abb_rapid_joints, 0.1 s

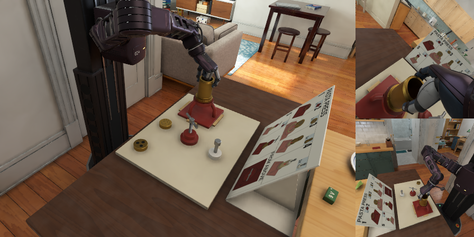R joints 125 37 -119 127 70 -71 100, 461 -89 1013, -1 1 -100, 99 -12 -1, 52, tips 12 7 105, 20 72 105, 5 72 105, -8 34 49, -18 34 44. Torso joints 628. Base. Camera 621 -891 1449, -25 75 -61, 93 36 7
MoveAbsJ [124.7,37.0,-119.0,127.0,70.3,-70.9,100.1], vmax, fine, tool0;
g_MoveTo 52.2;
Set_thumb [11.7,7.0,104.9];
Set_index [20.0,71.9,105.4];
Set_middle [4.9,71.7,105.4];
Set_ring [-7.9,33.9,48.7];
Set_little [-17.8,34.0,43.7];
Set_torso [627.6];
Set_base [0.0,0.0,0.0];

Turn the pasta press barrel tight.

MoveAbsJ [133.4,19.3,-130.2,119.9,86.4,-75.2,129.9], vmax, fine, tool0;
g_MoveTo 36.6;
Set_thumb [14.6,27.5,102.4];
Set_index [19.0,61.1,104.4];
Set_middle [4.9,60.2,103.4];
Set_ring [-8.0,34.9,47.6];
Set_little [-17.5,34.0,43.7];
Set_base [-0.2,-0.1,0.0];
